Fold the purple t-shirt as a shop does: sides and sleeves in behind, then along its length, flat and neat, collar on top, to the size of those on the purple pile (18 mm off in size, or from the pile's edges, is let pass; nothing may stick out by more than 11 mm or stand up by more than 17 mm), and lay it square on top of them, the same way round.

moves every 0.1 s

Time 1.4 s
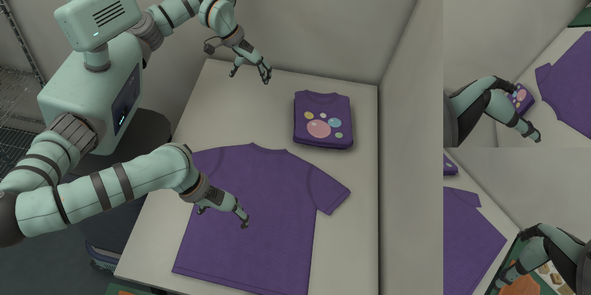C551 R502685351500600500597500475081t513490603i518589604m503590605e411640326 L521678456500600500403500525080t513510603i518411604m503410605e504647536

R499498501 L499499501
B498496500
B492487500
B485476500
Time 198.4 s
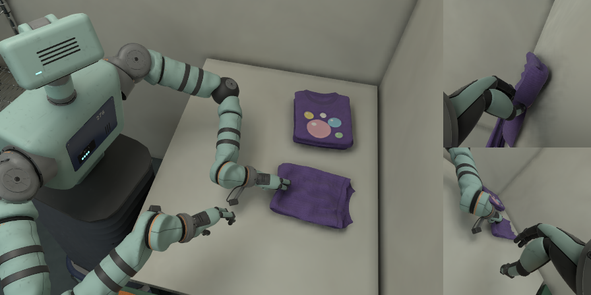C551 R499716360531594515585465541049t513509605i518570605m503570605e411699298 L548749409553580529416548525002t513465603i517450605m504450604e504710477

hold
Lt501490496
Li500510496
Lm500502499
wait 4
L499493501
L500487501
L500484500e504491500
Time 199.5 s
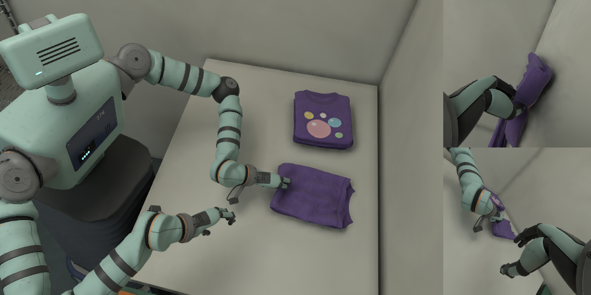C551 R499716360531594515585465541049t513509605i518570605m503570605e411699298 L548747409553580528416548525001t513465602i517450605m503451604e504709477

L500482500500500501500
L500481501
L500480501
L500480500500500502500
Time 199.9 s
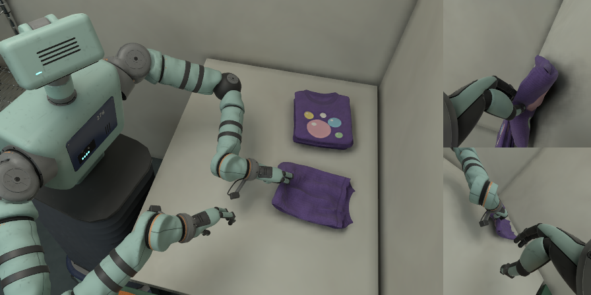C551 R499716360531594515585465541049t513509605i518570605m503570605e411699298 L549739409553580528415547525001t513465602i517450605m503451604e505706478

L501480500501500503500
L501480500502500504500
L502480500502499504500e505488497
L502480499501499504500
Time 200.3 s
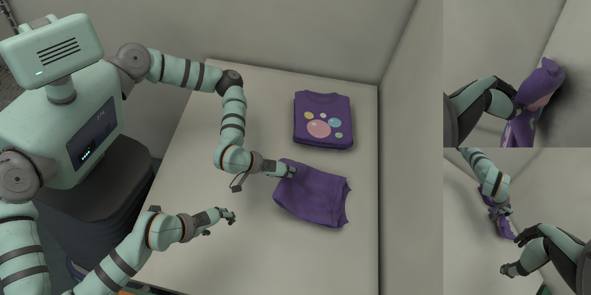C551 R499716361531594515585465541049t513509605i518570605m503570605e411699298 L549731409548583530413541526001t513465603i517450605m503451604e507702477

L502482499501500504500
L502483500501500504500
L502484500501500504500
L502485499501500503500
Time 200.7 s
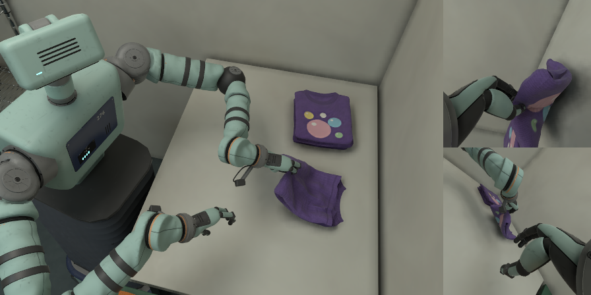C551 R499716360531594515585465541049t513509605i518570605m503570605e411699297 L551725409542585532410535526001t513465603i517450605m503451604e508698476

L502487499501500503500
L502489500501500503500i500510497
L502490500
L501493500500500501500
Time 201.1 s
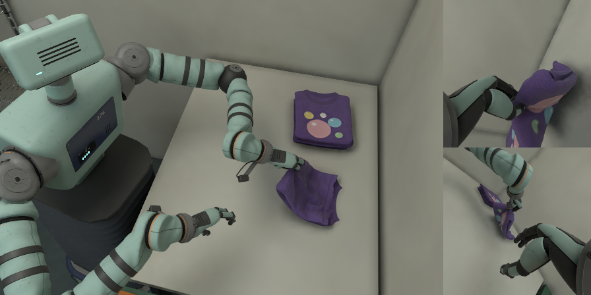C551 R499716360531594515585465541049t513509605i518570605m503570605e411699297 L552720408539586533409531527001t513465603i518451605m503451604e509696475

hold
Li499510496m500503499
Lt501489496
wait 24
L500494501500500501500
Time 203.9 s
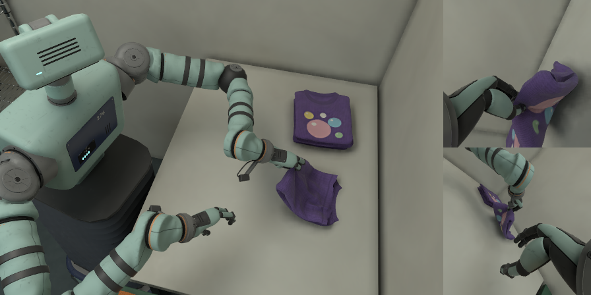C551 R499716360531594515585465541049t513509605i518570605m503570605e411699297 L552720408538586533409531527001t513465603i517451605m503451604e509696475

L501490500501500502500
L501487500501500502500
L501486500501500502500
L502485500501500503500e502489496
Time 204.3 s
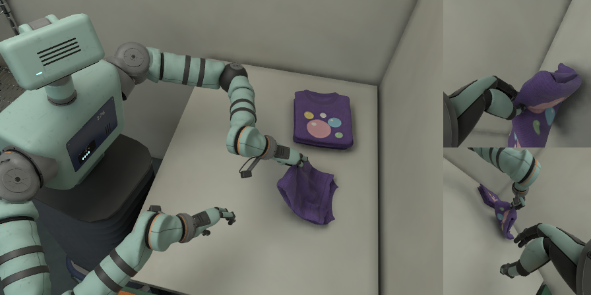C551 R499716360531594515585465541049t513509605i518570605m503570605e411699297 L553716408536587534408527527001t513465603i517451605m503451604e510693474

L502484499501500503500
L502483499501500503500
L502483500501500504500
L503481500501501504500
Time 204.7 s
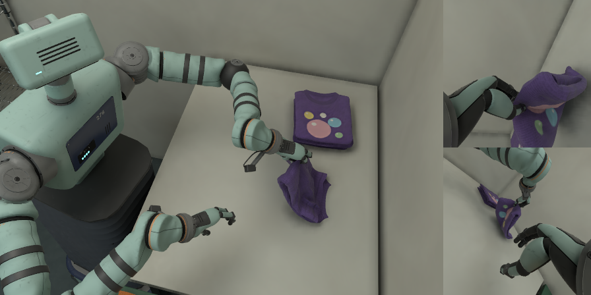C551 R499717360531594515585466541049t513509605i518570605m503570605e411699298 L554709407531588535406522527001t513465603i517451605m503451604e510689472

L503481499501500503500
L503480499501500503500i500511496
L503481500501500504500
L504481500501500504500
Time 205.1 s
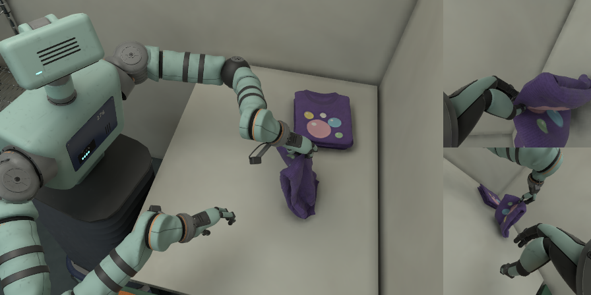C551 R499716360531594515585465541049t513509605i518570605m503570605e411699298 L556702407526589537405516528001t514465603i518451605m503452604e511684469

L504481499501500504500
L504481499501500504500
L504481499501500504500
L504481499502500504500
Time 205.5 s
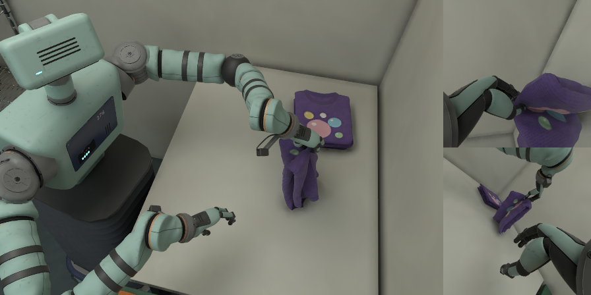C551 R499716360531594515585465541049t513509605i518570605m503570605e411699298 L559694406520590538404509528001t514465603i519451605m503452604e511679466

L503481499502500503500
L502481500501500503500
L501481501500500503500
L500482500500500502500
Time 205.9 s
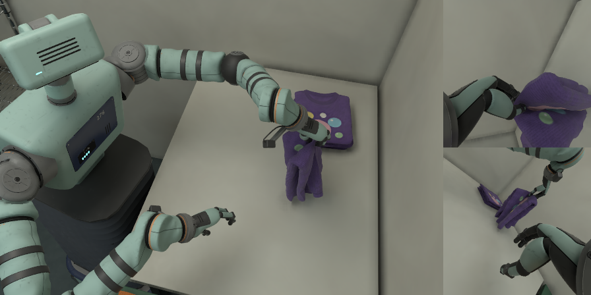C551 R499716360531594515585465541049t513509605i518570605m503570605e411699298 L560686406515591540404503528001t514465603i519451605m503452604e511674462

L500482500501501501500
L500483501501501501500
L500483501500500501500
L499484501
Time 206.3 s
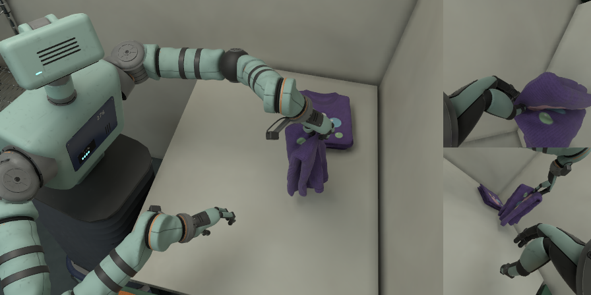C551 R499716360531594515585465541049t513509605i518570605m503570605e411699298 L561680406513591540404501529001t514465603i519451605m503452604e510669460

L499486501500500501500
L498491501
L498496501
hold
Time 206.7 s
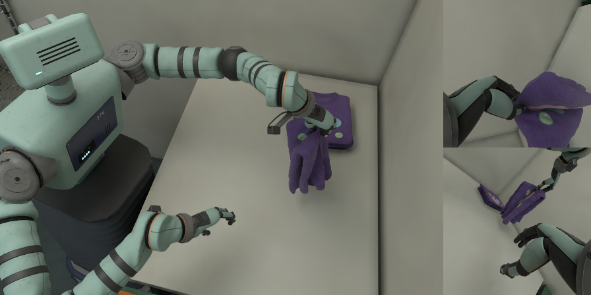C551 R499716360531594515585465541049t513509605i518570605m503570605e411699298 L561676406512591540404500529001t514465603i519451605m503452604e510667459

hold
hold
hold
hold
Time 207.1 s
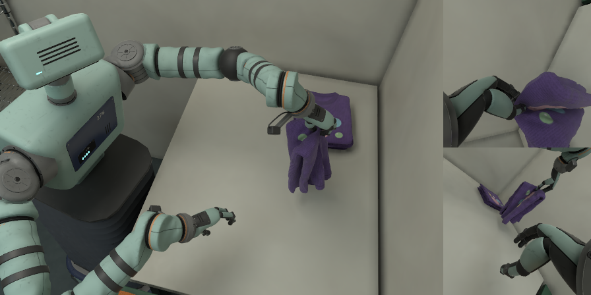C551 R499716360531594515585465541049t513509605i518570605m503570605e411699298 L561676406512591540404500529001t514465603i519451605m503452604e510667459

hold
hold
hold
hold
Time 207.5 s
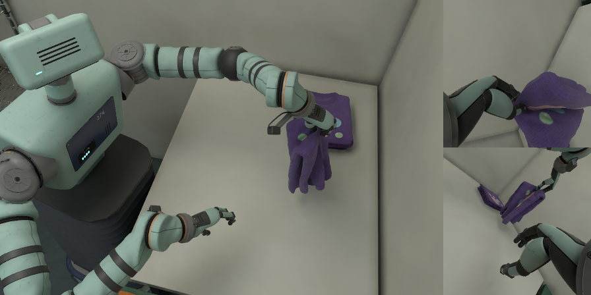C551 R499716360531594515585465541049t513509605i518570605m503570605e411699298 L561676406512591540404500529001t514465603i519451605m503452604e510667459

hold
hold
hold
hold
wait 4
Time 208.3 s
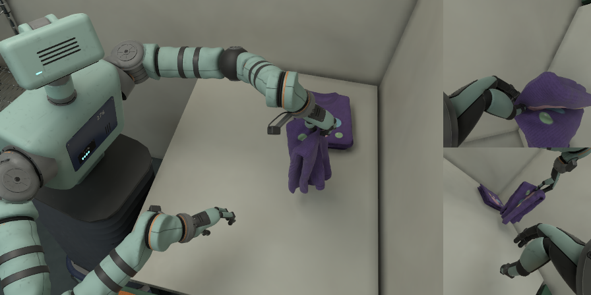C551 R499716360531594515585465541049t513509605i518570605m503570605e411699298 L561676406512591540404500529001t514465603i519451605m503452604e510667459

B499504500
B497514500
B493529500
B490542500
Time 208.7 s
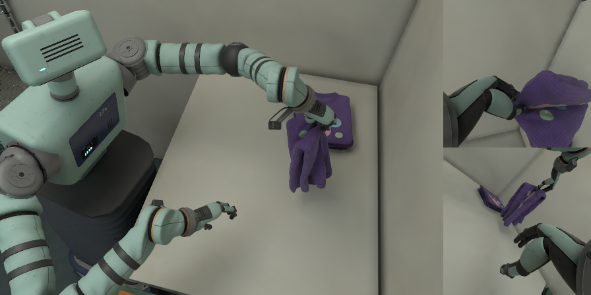C551 R501717367531594516584465540049t513509605i518570605m503570605e413699304 L562676412512590541404500529001t514465603i519451605m503452604e512667465

B489551500
B488554500
B488553500
B489546500
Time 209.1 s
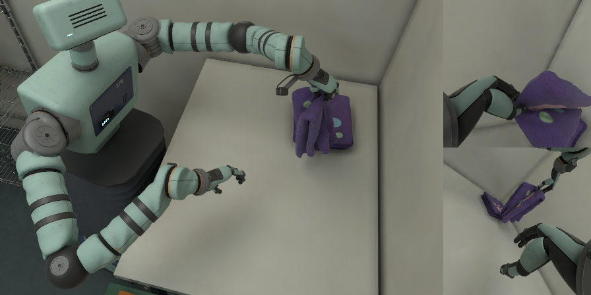C551 R507716393531594515585466541049t513509605i518570605m503570605e418699327 L569676439512591540404500529001t514465603i519451605m503452604e517667488

B492535500
B495520500
L496497495
hold
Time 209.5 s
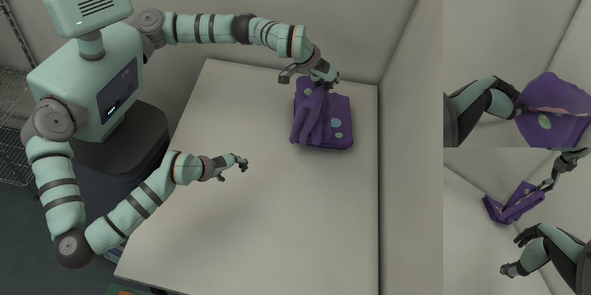C551 R509716400531594515585466541049t513509605i518570605m503570605e420699337 L570676446512591540404500529001t514465603i519452605m503452604e519667497

hold
hold
hold
hold
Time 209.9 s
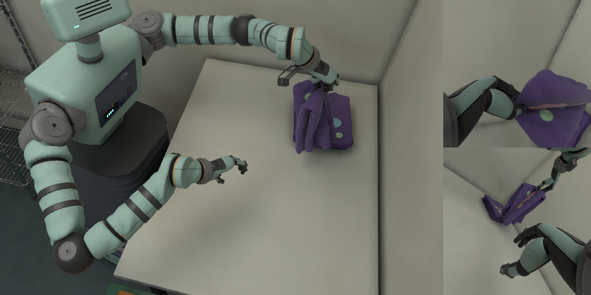C551 R508716399531594515585465541049t513509605i518570605m503570605e420699336 L570676445512591540404500529001t514465603i519451605m503452604e519667498

hold
hold
hold
hold
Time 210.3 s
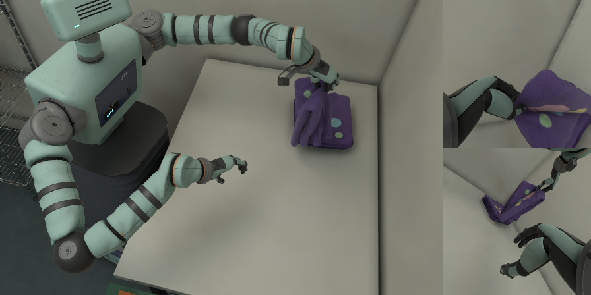C551 R508717399531594515585465541049t513509605i518570605m503570605e420699336 L570676445512591541404500529001t514465603i519451605m503452604e519667498

hold
hold
hold
hold
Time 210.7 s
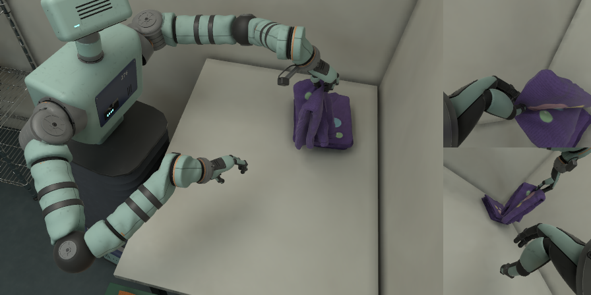C551 R508716399531594515585465541049t513509605i518570605m503570605e420699336 L570676445512591540404500529001t514465603i519451605m503452604e519667498

hold
hold
hold
hold
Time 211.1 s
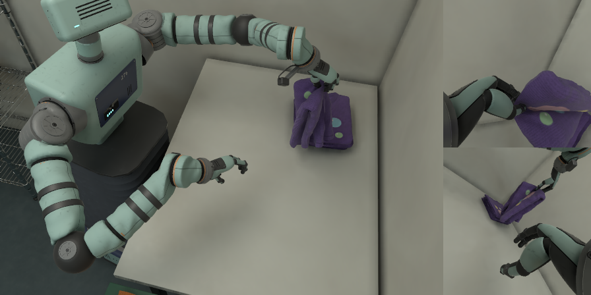C551 R508716399531594515585465541049t513509605i518570605m503570605e420699336 L570676445512591540404500529001t514465603i519451605m503452604e519667498

hold
hold
hold
hold
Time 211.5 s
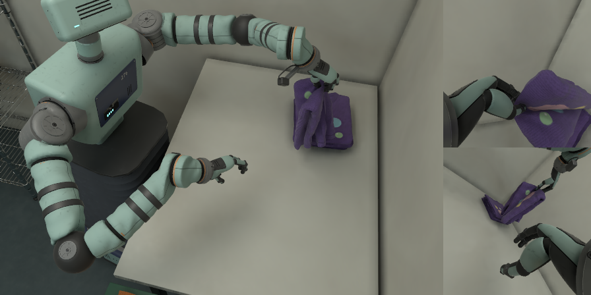C551 R508716399531594515585465541049t513509605i518570605m503570605e420699336 L570676445512591540404500529001t514465603i519451605m503452604e519667498

hold
hold
hold
hold
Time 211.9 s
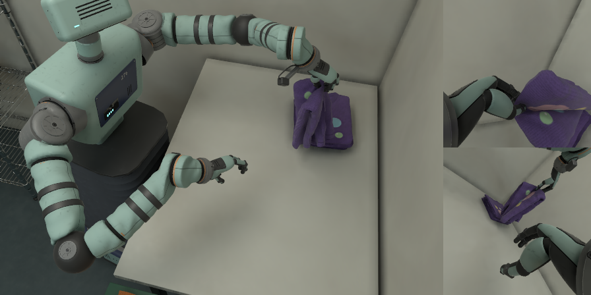C551 R508716399531594515585465541049t513509605i518570605m503570605e420699336 L570676445512591540404500529001t514465603i519451605m503452604e519667498

hold
hold
hold
hold
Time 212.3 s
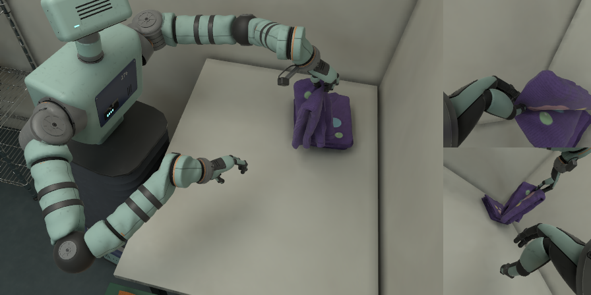C551 R508716399531594515585465541049t513509605i518570605m503570605e420699336 L570676445512591540404500529001t514465603i519451605m503452604e519667498

hold
hold
hold
hold
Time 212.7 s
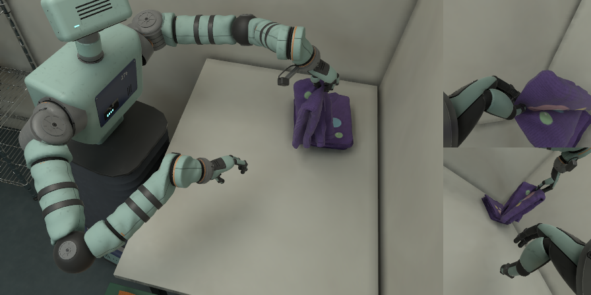C551 R508716399531594515585465541049t513509605i518570605m503570605e420699336 L570676445512591540404500529001t514465603i519451605m503452604e519667498

hold
hold
hold
hold
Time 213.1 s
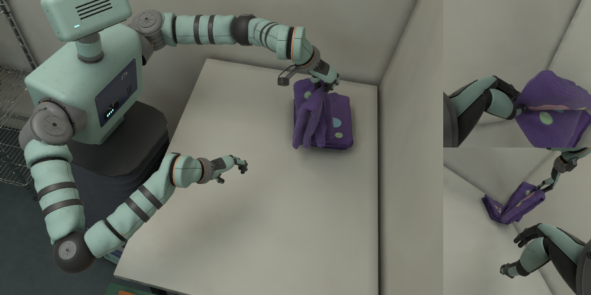C551 R508716399531594515585465541049t513509605i518570605m503570605e420699336 L570676445512591540404500529001t514465603i519451605m503452604e519667498

hold
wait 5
L499497503500501500500
L500497505500503500500
L501496507500504501500
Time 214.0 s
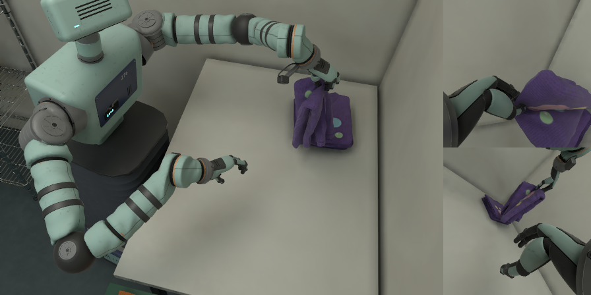C551 R508716399531594515585465541049t513509605i518570605m503570605e420699336 L570676446513591540405500531001t514465603i519451605m503452604e519667499

L501496508500504501500
L501495508501505501500
L502495509501506501500
L502495510500506501500
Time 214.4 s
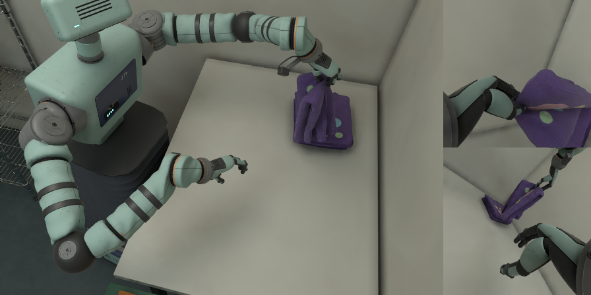C551 R508716399531594515585465541049t513509605i518570605m503570605e420699336 L572674449515591540408498539001t514465603i519451605m503452604e520667502

L502495511500506501500
L503494512501507501500
L503494512501508501500
L503495513501508502500
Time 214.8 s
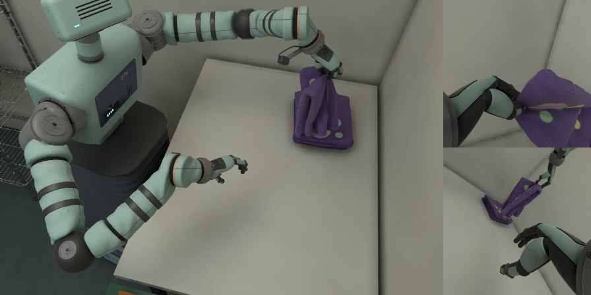C551 R508716399531594515585465541049t513509605i518570605m503570605e420699336 L573673453517590539412496548001t514465603i519451605m503452604e520668507

L504496514501509502500
L504496514501509502500
L504496515501509502500
L504498515501510501500t500488495
